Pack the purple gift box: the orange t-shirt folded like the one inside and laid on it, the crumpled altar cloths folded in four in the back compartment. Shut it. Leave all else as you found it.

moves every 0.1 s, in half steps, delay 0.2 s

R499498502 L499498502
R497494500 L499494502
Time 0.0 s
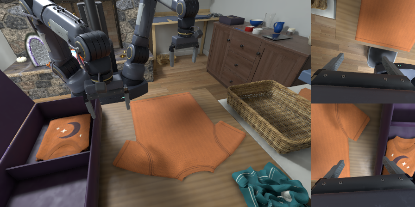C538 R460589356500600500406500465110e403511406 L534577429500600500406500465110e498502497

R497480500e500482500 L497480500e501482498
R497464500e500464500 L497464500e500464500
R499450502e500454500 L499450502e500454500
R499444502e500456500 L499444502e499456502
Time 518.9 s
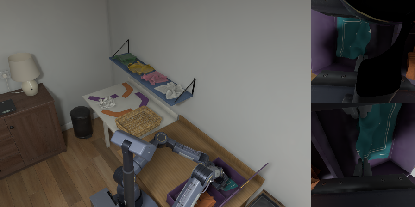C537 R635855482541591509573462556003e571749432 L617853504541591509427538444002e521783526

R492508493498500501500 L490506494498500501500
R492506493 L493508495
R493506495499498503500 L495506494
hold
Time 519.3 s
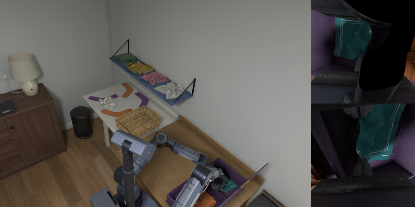C537 R633857481540591509573462556003e571750433 L616855503540591508427538444002e521783526

hold
hold
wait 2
R501500497 L502498499
hold
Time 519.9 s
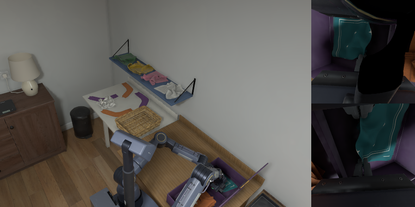C537 R632857480539592509573463557003e571750432 L615856503540591508426537444002e521783526

hold
hold
R504500503500502500506 L504498503501500502507
R507498505500502500513 L507498505501500502514
R510498506500500500500 L507496505500500500500
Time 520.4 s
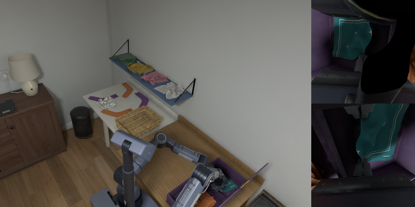C537 R633857480539592509573463557003e572750432 L616855503540591508426537444002e522784526

R507496505500500500519 L504494504499500498518
R504494503 L504492503
R498490501 L501492502
R495486498 L495488498
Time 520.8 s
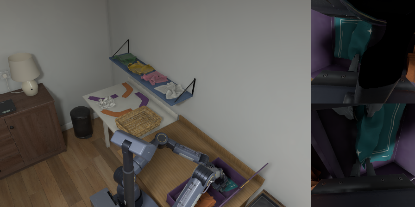C537 R635857482539592508574463556022e573751432 L618855504540591508426537444022e522784525

R489482496 L487482497
R484478495 L482478496
R481474494 L481476494e489488505
R483470493 L486470494e491490504
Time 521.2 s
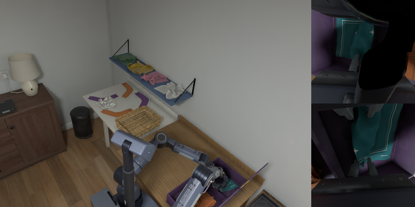C537 R633854482539592509574463556022e571748431 L616852504540591508426537444022e520782526

R488468495500500500503 L488470495501500502503e494490501
R494468496498500501500 L494468496499500503500
R497468499497500504507 L496468497497500504507
R501464502497500504500 L500464500497500504500
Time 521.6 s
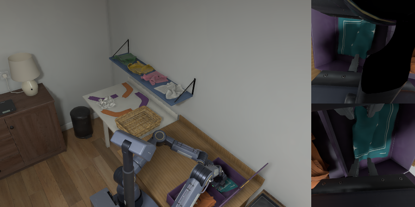C537 R631848480539592508574463556022e569744428 L614847503539592508426537444022e518779526

R502464499496500504507 L502462499497500504507
R503460501496498504500 L503460501496500504500
R505458502497500504503 L502458504496500506503
R506456504497500504500 L504456504496500506500
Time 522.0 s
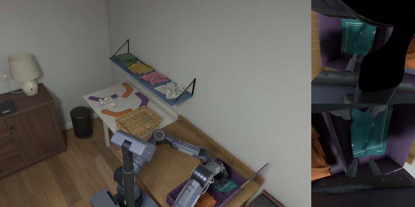C537 R631841481536593506575467558033e569743425 L614839503537593506425534443033e519776525

R507452505496500504504 L506452504497500504504
R512448505496500506500 L508450507497498504500e512496487
R512452505 L508452507497500504500
R508470503499500503500 L506470504497500504500
